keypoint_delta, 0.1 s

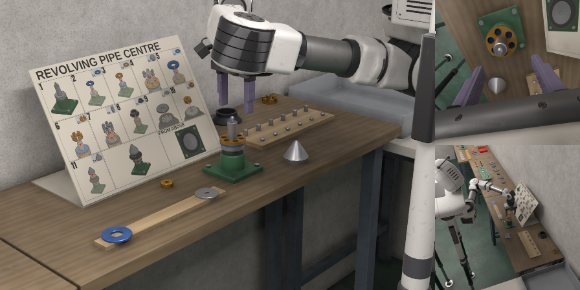R 32 507 1528, 0 100 0, -68 0 73, 69. Base. Camera 1524, -1 37 93, 100 2 0

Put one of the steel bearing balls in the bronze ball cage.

R521504548468499526533499475 B500500500
